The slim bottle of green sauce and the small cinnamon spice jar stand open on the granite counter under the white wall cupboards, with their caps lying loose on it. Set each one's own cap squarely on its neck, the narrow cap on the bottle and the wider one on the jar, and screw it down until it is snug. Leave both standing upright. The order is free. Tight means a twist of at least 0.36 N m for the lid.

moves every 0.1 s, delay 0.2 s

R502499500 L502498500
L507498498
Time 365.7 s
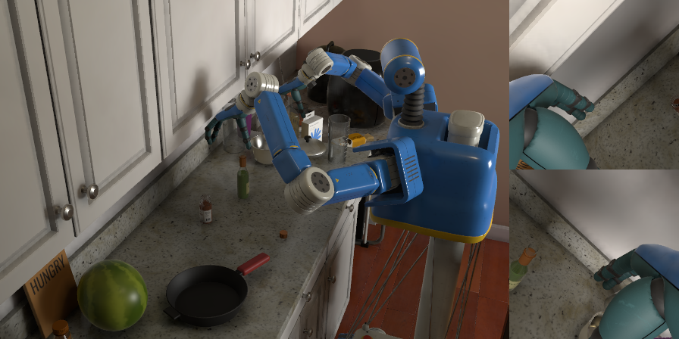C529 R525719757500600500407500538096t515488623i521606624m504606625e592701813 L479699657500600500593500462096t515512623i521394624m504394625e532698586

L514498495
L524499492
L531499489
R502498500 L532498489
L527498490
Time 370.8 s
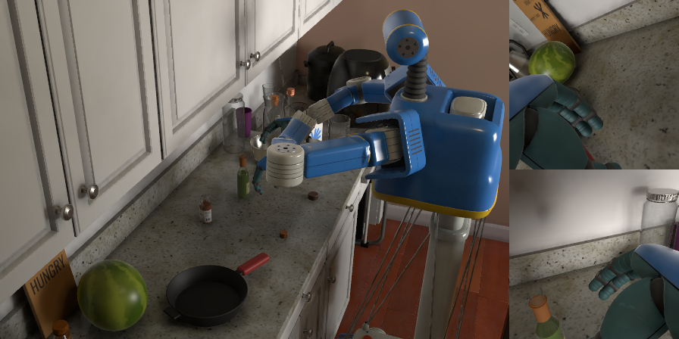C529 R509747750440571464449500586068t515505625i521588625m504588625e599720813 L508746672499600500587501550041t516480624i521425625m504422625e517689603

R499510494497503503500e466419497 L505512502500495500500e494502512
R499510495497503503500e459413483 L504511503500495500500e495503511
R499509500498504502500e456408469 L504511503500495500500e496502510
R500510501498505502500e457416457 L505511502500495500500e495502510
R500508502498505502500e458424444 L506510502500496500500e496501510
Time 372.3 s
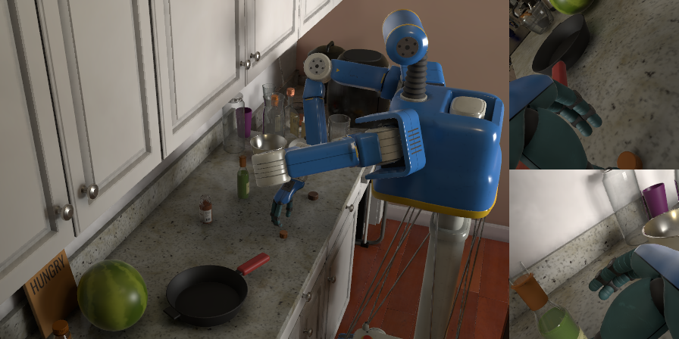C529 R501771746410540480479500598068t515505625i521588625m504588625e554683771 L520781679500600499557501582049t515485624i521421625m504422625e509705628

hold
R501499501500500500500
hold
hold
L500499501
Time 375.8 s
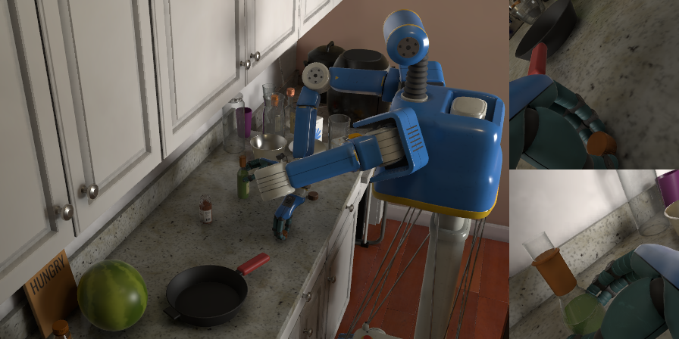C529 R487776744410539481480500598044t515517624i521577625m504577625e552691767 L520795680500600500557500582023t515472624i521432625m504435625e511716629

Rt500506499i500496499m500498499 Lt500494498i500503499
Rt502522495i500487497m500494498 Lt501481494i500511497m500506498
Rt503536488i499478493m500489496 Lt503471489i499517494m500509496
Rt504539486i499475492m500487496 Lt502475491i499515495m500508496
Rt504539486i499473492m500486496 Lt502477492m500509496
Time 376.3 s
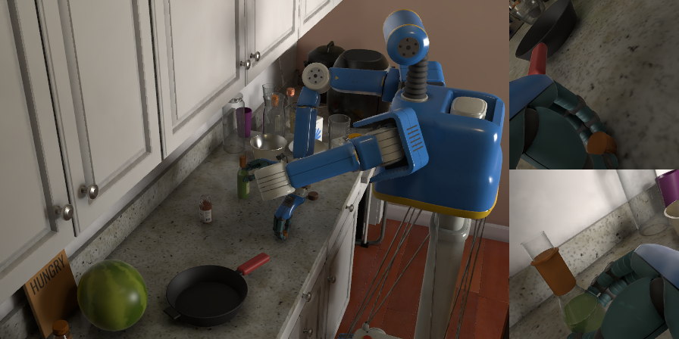C529 R487776744410539481480500598039t515519624i521573625m504573625e552691767 L520795680500600500557500582020t515471624i521435625m504436625e511716629

L500493500t502480493i499513496m501508497
R501499500m501486496 L499480500500499500500t502482494i499512496e497487498
R501500500t504539485 L493462501500498500500t501483495m501507498e495476495
R501501500 L487446503500496500500t501484495i500511497m500506498e492460495
R502502500 L483435507500495500500t501485495i500510497e491441504
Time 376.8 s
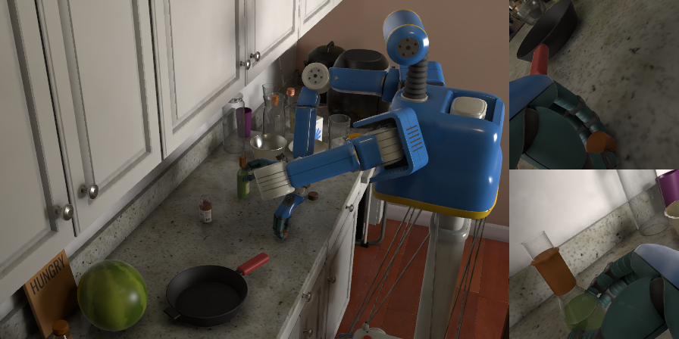C529 R487776744410539481480500598036t515520624i521572625m504572625e552691766 L520791680500600500556500583018t516469624i521436625m504437625e510712629

R502502500e499503499 L484430511500495500500t501485496e493424513
R502503501 L486430520500495500500t501486496i499509497e498417524
R502504501 L487435529500495500500t501487496e505418532
L483444541500494500500i499508498m501505498e510428543
L477459553499494499500e514442555
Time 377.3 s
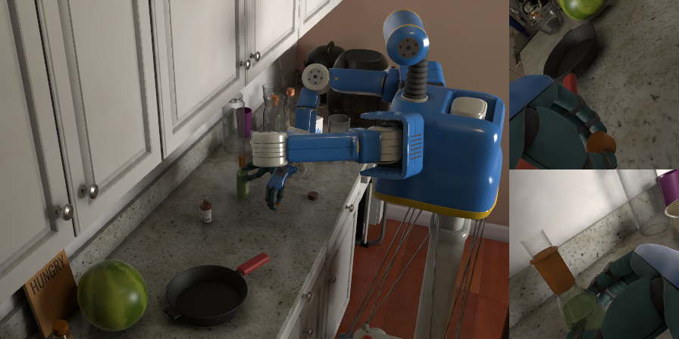C529 R487776744410539481480500598036t516521624i522572626m505572625e552691766 L513765683500600500551500586018t515470624i521436625m504437625e508687632

L472475562499495499500e513469561
L469487567500495500500e512489564
L469495568500495500500e513504565
L468498567500495501500e515514565
L470500565500495501500e518524564
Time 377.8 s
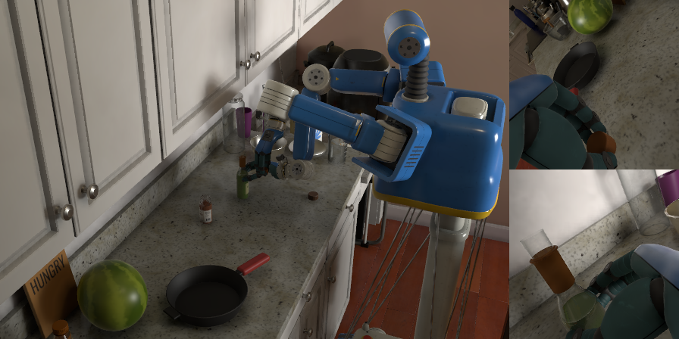C529 R487776744410538481480499598036t517521624i522572626m505572625e552692766 L503747707501600500543500590019t516470624i521435625m504437625e513665656

L471500562501496501500
L475500553
L480499543
L486500528500500501500
L493500513
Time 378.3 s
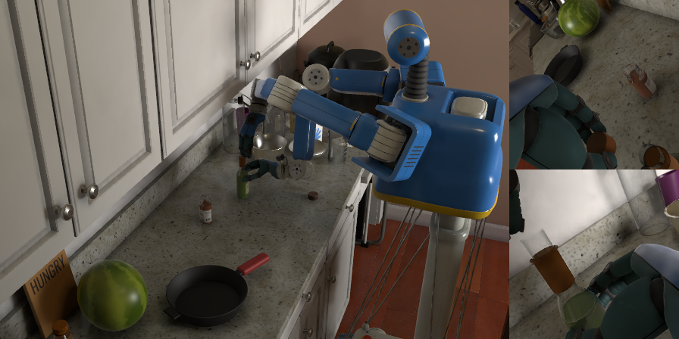C529 R487776744410538481480499598036t517521624i522572626m505572625e552692766 L489747736501600500536500593019t516470624i521435625m504437625e522675685

hold
Rt500539485i498474491
hold
hold
Lt500488497
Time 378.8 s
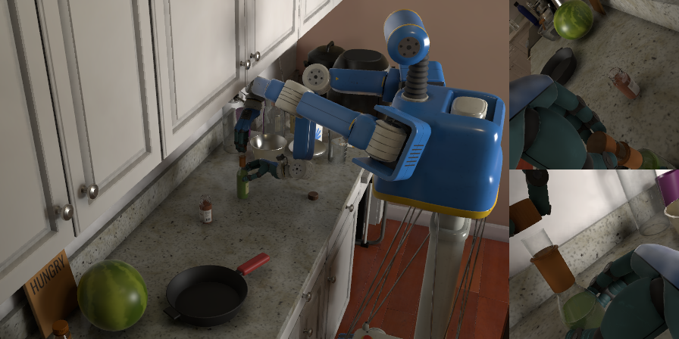C529 R487776744410538481480500598036t517521624i522572626m505572625e552692766 L486747744500600500536500593019t516470624i521435625m504437625e527681694

L500500499
L500501499
hold
L500500499
hold
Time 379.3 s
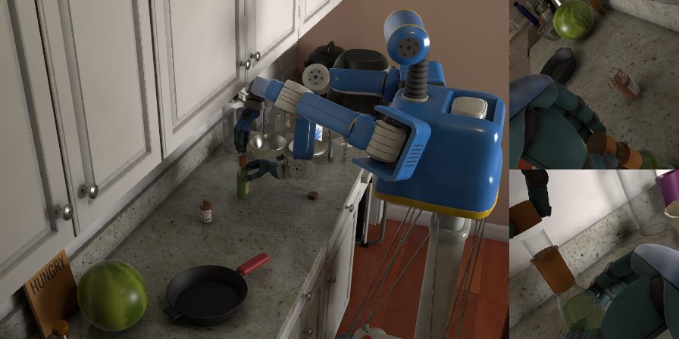C529 R487776744410538481480500598036t517521624i521572625m505572625e552692766 L486747744500600500536500593019t515470624i521436625m504437625e527681693

hold
L499499500
L498498501
L498499502
hold
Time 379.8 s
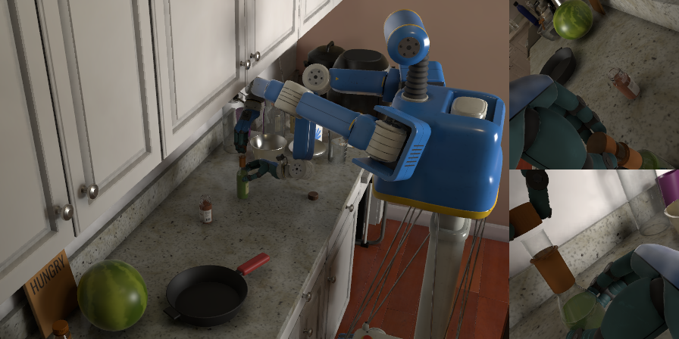C529 R487776744410538481480500598036t517521624i521572625m505572625e552692766 L485747744500600500536500593019t515470624i521436625m504437625e527681693

L500501500
L500503499
L500505499
L500505499
L500505500
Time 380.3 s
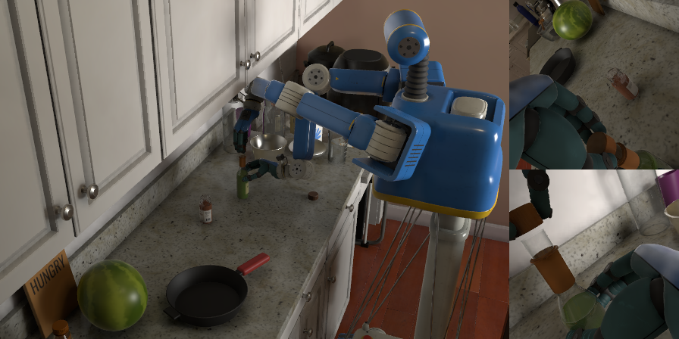C529 R487776744410538481480500598036t517521624i521572625m505572625e552692766 L485748744500600500536500593019t515470624i521436625m504437625e528682694

L500505500
L500505500
L500505499
Rt499539484m500488496 L500504499
hold
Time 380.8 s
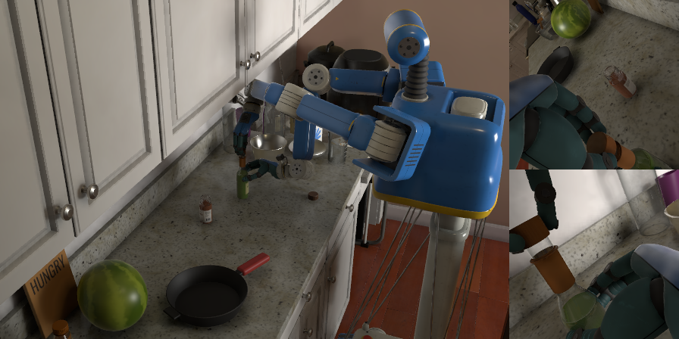C529 R487776744410538481480500598036t517521624i521572625m505572625e552692766 L485750744500600500536500593019t515470624i521436625m504437625e528684694

Lt501488497i500507498m500505498
hold
hold
L501500500501513500500t502482495i500510497m500507498
L501500500501528500500t502480493i499512496m500507497e487477480
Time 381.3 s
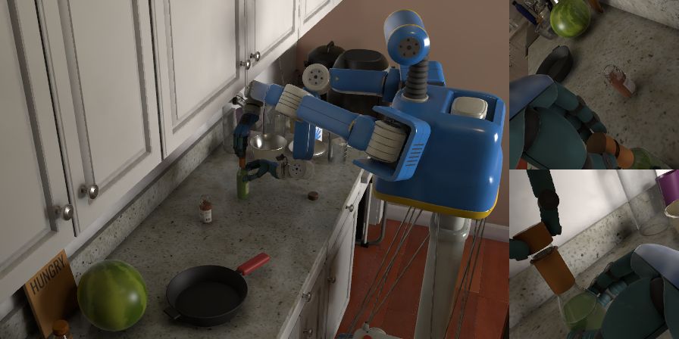C529 R487776744409538481480500598036t516521624i521572625m504572625e552692766 L485751744500600500536500593019t515470624i521436625m504437625e528684694

L500500500500546500500t502479493m500508497
L500500500500557500500i499513496
L501500500500562500500m501508497e482468456
L502500499500564499500
L502500499500564499500e484479450
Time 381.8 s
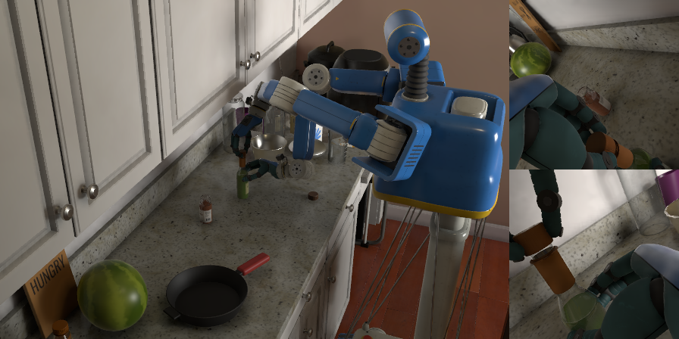C529 R487776744409538481480500598036t516521624i521572625m504572625e552692766 L485752744500600500576500565018t515470624i521436625m503437625e522674684

L502500499500564499500
L501500499501564500500e486495449
L501501499501563500500
L501500499501555500500e492503463
L500500500500546499500e496501477
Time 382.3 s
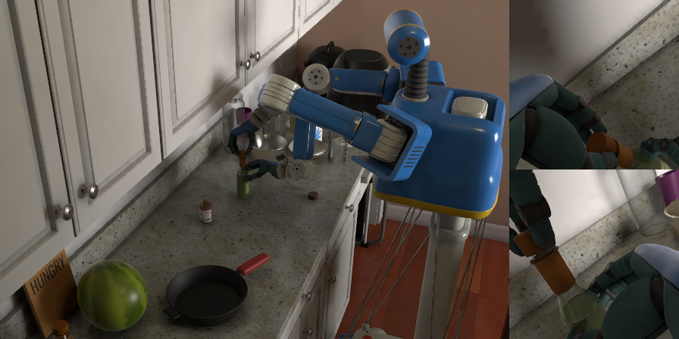C529 R487776744409538481480500598036t516521624i521572625m504572625e552692766 L486752744500600500595500468018t515470624i521436625m504437625e514665661

L500501501500538499500
L500500501500525500500
hold
hold
hold
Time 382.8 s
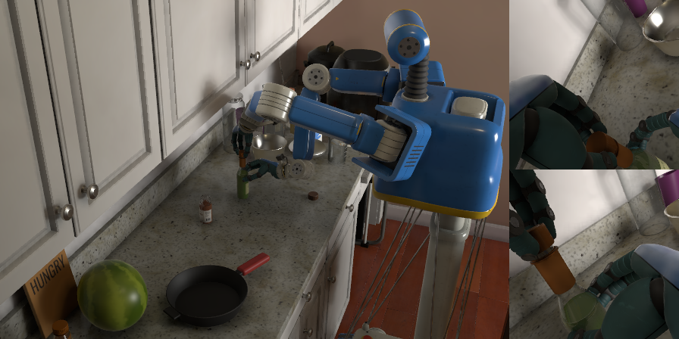C529 R487776744409538481480500598036t515521624i521572625m504572625e552691766 L486752743500600500550500414018t515470624i521436625m504437625e512666649

L500500501t501485496i499510497m500506498
Lt500495499i500503499m500502499
L500500501500499500500t500501500i500499500m500499500e501499503
L500500500500497500500t500503500i500497500m500497500e502496505
L500500500500486499500t500505500i500495500m500495500e503494510
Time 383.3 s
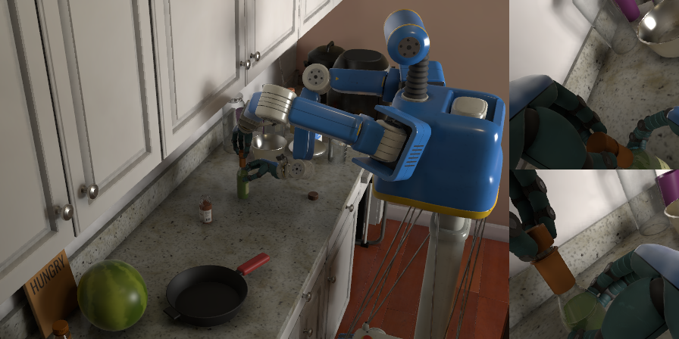C529 R487776744409538481480500598036t515521624i521572625m504572625e552691766 L486752744500600500548500412019t515470624i521436625m503437625e512666649

L500500501499472499500t500506500i500494500m500493500
L500500501499455500500t500504500e502502520
L500499502500444501500i500499500m501497500
L500498501501437501500
L500498501500434501500e511507549
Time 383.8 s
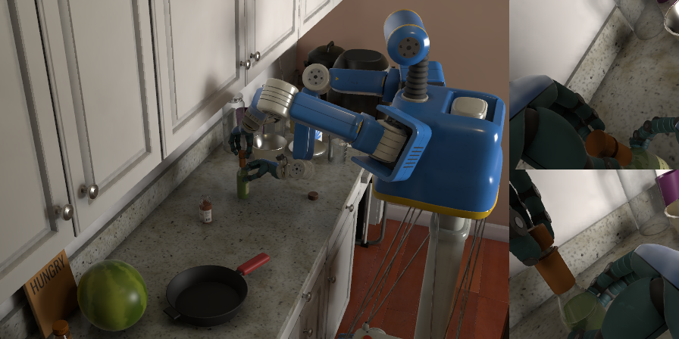C529 R487776744410538481480500598036t515521624i521572625m504572625e552691766 L486752743501600499573499431032t515476624i521429625m504430625e513664654

L500499501500434500500
L500499501499434500500e517517556
L501500501499435500500
L501499501499436500500
L501500500500439500500e522532547
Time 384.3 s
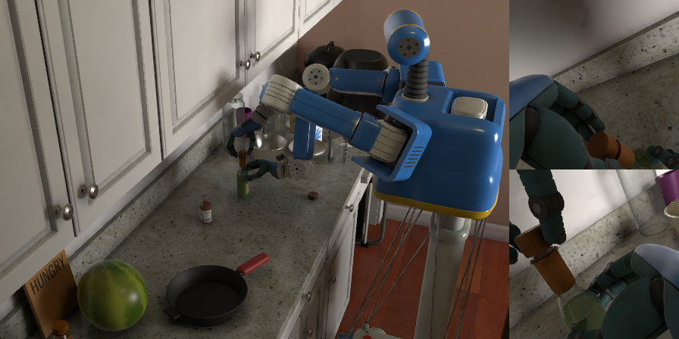C529 R487776744410538481480500598036t515521624i521572625m504572625e552692766 L485752743500600501596499527032t515477624i521430625m504429625e518669674

L501500500500445500500
L501499500500464500500
hold
L499499499500497500500
hold
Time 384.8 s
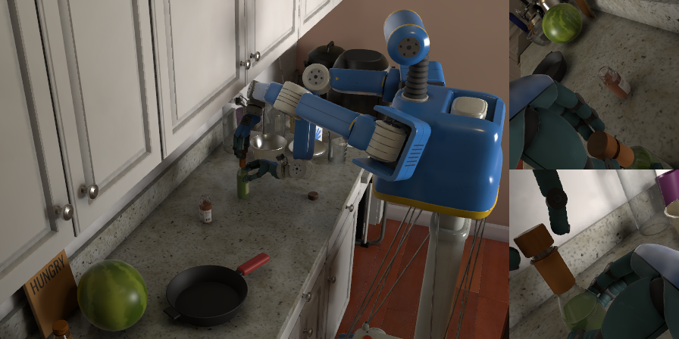C529 R487776744410538481480500598036t515521624i521572625m504572625e552691766 L486752744500600500537500593032t515477624i521430625m504429625e527683694

hold
hold
hold
hold
L499499499
